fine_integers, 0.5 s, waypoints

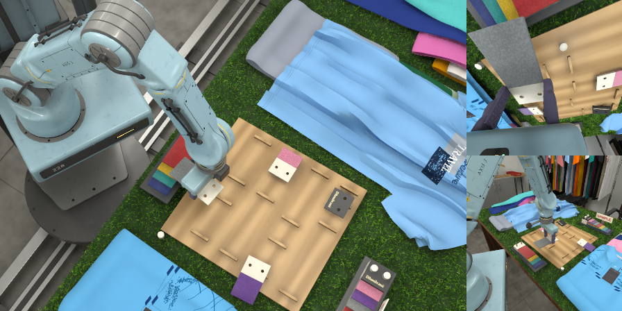R 407 249 867, 0 0 -100, -32 95 0, 57. Base. Camera 849 3 2179, -32 22 -92, 52 85 2
40677,24931,86711,-5102,30954,9,5713,0,0,0

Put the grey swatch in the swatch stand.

34323,27583,86557,-18473,25349,29,4737,-1,-2,0
